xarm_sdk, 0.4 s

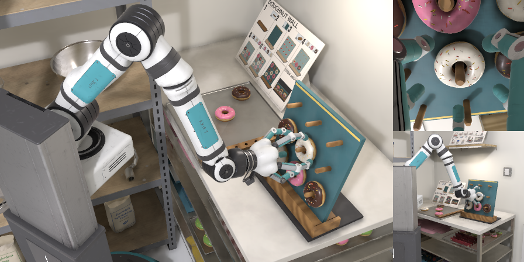R 379 -521 213, 83 -50 -24, 42 27 87, 99, tips 0 -57 147, 54 -18 147, 33 47 147, -34 47 147, -54 -17 147. Base. Camera -563 -835 1146, 62 43 -66, 54 -84 -3
arm.set_servo_cartesian([379.2, -521.0, 212.9, 105.4, 25.9, 65.5])
arm.set_gripper_position(532)
arm.move_thumb(0.0, -57.0, 146.9)
arm.move_index(54.1, -17.7, 147.0)
arm.move_middle(33.5, 46.6, 146.9)
arm.move_ring(-34.3, 47.1, 146.7)
arm.move_little(-53.9, -17.3, 147.0)
base.move(0.0, 0.0, 0.0)

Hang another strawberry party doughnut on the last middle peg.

arm.set_servo_cartesian([357.7, -461.0, 209.5, 114.3, 19.7, 64.9])
arm.set_gripper_position(538)
arm.move_thumb(0.0, -57.8, 146.9)
arm.move_index(55.3, -18.3, 147.0)
arm.move_middle(34.3, 47.5, 146.9)
arm.move_ring(-34.0, 47.0, 146.7)
arm.move_little(-55.2, -17.9, 147.0)
